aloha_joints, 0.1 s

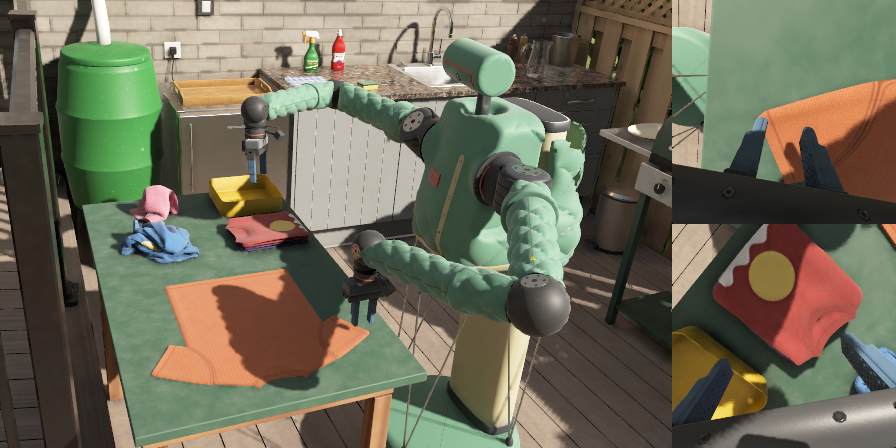R joints 42 87 -37 126 -81 90 -107, 545 -471 998, -2 17 -99, 57 81 13, 110. L joints 91 59 -108 140 -103 79 -8, 489 207 858, 0 0 -100, 100 0 0, 34. Torso joints 627. Base. Camera 1232 1521 1856, -40 -81 -44, -91 41 7
[1.595, 1.029, -1.881, 2.443, -1.793, 1.372, -0.137, 0.31, 0.734, 1.517, -0.644, 2.200, -1.410, 1.569, -1.869, 1.00, 0.627, 0.000, 0.000, 0.000]

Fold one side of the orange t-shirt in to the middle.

[1.597, 1.029, -1.880, 2.443, -1.790, 1.373, -0.138, 0.31, 0.881, 1.443, -0.819, 2.207, -1.442, 1.556, -1.668, 1.00, 0.626, 0.000, 0.000, 0.000]
